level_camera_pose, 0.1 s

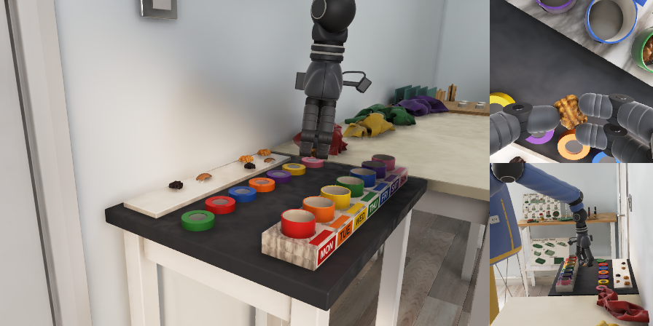R 134 201 752, -8 100 2, -17 0 -99, 15, tips 0 -22 158, 15 16 161, -15 15 160. Camera 274, 0 28 96, 100 -1 0
R533550438492600502483500401015t500500500i500500500m500500500

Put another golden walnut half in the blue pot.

R545551431495600501484500401000t500503499i500496498m500498499
